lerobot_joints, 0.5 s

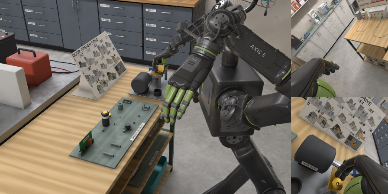R joints 38 132 -78 121 67 -17 55, 232 -584 123, 1 1 -100, 84 -54 1, 33, tips 15 23 124, 24 71 125, 6 71 125, -10 40 65, -21 38 58. L joints 28 130 19 104 111 -102 54, 269 415 508, 0 1 -100, -77 -64 -1, 96, tips 15 12 123, 21 -106 124, 4 -106 125, -13 -107 122, -28 -104 102. Torso joints 449. Base. Camera 385 1085 939, -3 -86 -51, -100 5 -1
{"right_j1.pos": 37.9, "right_j2.pos": 132.0, "right_j3.pos": -78.4, "right_j4.pos": 120.8, "right_j5.pos": 66.8, "right_j6.pos": -16.7, "right_j7.pos": 54.9, "right_grip.pos": 34, "right_thumb_x.pos": 14.8, "right_thumb_y.pos": 22.8, "right_thumb_z.pos": 124.3, "right_index_x.pos": 23.8, "right_index_y.pos": 70.6, "right_index_z.pos": 125.2, "right_middle_x.pos": 6.4, "right_middle_y.pos": 70.8, "right_middle_z.pos": 125.0, "right_ring_x.pos": -10.2, "right_ring_y.pos": 40.1, "right_ring_z.pos": 65.1, "right_little_x.pos": -21.2, "right_little_y.pos": 38.5, "right_little_z.pos": 58.0, "left_j1.pos": 28.2, "left_j2.pos": 129.6, "left_j3.pos": 19.1, "left_j4.pos": 104.1, "left_j5.pos": 110.7, "left_j6.pos": -101.8, "left_j7.pos": 53.6, "left_grip.pos": 100, "left_thumb_x.pos": 15.0, "left_thumb_y.pos": 12.0, "left_thumb_z.pos": 123.1, "left_index_x.pos": 21.1, "left_index_y.pos": -105.6, "left_index_z.pos": 124.2, "left_middle_x.pos": 4.0, "left_middle_y.pos": -106.2, "left_middle_z.pos": 125.3, "left_ring_x.pos": -12.5, "left_ring_y.pos": -106.9, "left_ring_z.pos": 121.5, "left_little_x.pos": -28.1, "left_little_y.pos": -104.4, "left_little_z.pos": 102.2, "t1.pos": 448.9, "forward.pos": 0.0, "left.pos": 0.0, "turn_left.pos": 0.0}

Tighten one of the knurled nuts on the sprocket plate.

{"right_j1.pos": 6.2, "right_j2.pos": 136.8, "right_j3.pos": -74.1, "right_j4.pos": 115.2, "right_j5.pos": 71.8, "right_j6.pos": 18.1, "right_j7.pos": 49.0, "right_grip.pos": 34, "right_thumb_x.pos": 14.8, "right_thumb_y.pos": 22.6, "right_thumb_z.pos": 124.3, "right_index_x.pos": 23.7, "right_index_y.pos": 70.2, "right_index_z.pos": 125.1, "right_middle_x.pos": 6.4, "right_middle_y.pos": 70.7, "right_middle_z.pos": 125.0, "right_ring_x.pos": -10.2, "right_ring_y.pos": 40.0, "right_ring_z.pos": 66.2, "right_little_x.pos": -21.2, "right_little_y.pos": 38.6, "right_little_z.pos": 59.2, "left_j1.pos": 28.3, "left_j2.pos": 129.6, "left_j3.pos": 19.1, "left_j4.pos": 104.1, "left_j5.pos": 110.7, "left_j6.pos": -101.9, "left_j7.pos": 53.6, "left_grip.pos": 100, "left_thumb_x.pos": 15.0, "left_thumb_y.pos": 12.0, "left_thumb_z.pos": 123.1, "left_index_x.pos": 21.1, "left_index_y.pos": -105.6, "left_index_z.pos": 124.2, "left_middle_x.pos": 4.0, "left_middle_y.pos": -106.2, "left_middle_z.pos": 125.3, "left_ring_x.pos": -12.6, "left_ring_y.pos": -106.9, "left_ring_z.pos": 121.5, "left_little_x.pos": -28.2, "left_little_y.pos": -104.4, "left_little_z.pos": 102.2, "t1.pos": 448.9, "forward.pos": 0.0, "left.pos": 0.0, "turn_left.pos": 0.0}
